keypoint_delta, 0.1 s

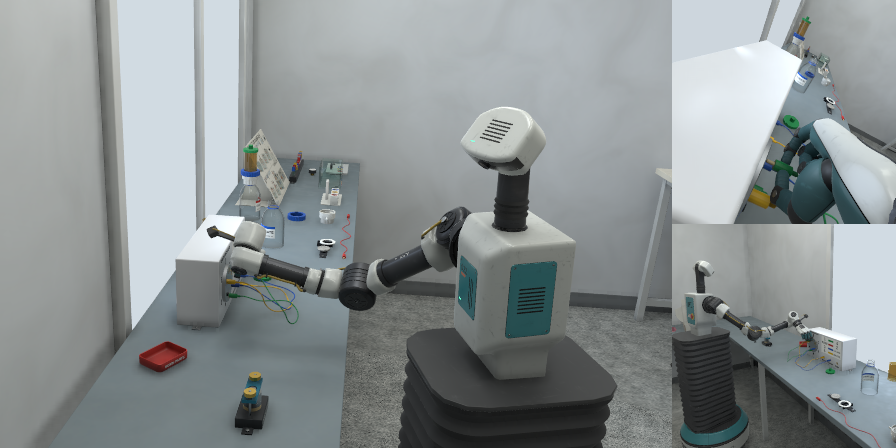R -236 768 1795, -21 96 19, 8 -18 98, 0, tips 19 35 105, 20 56 107, 7 45 63, -10 44 56, -22 42 51. Base. Camera 896, 2 32 95, 100 -5 0

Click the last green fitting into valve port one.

R496500501498500504498501495t502511494i501488493m500500500r500500500l500501499 B500500500
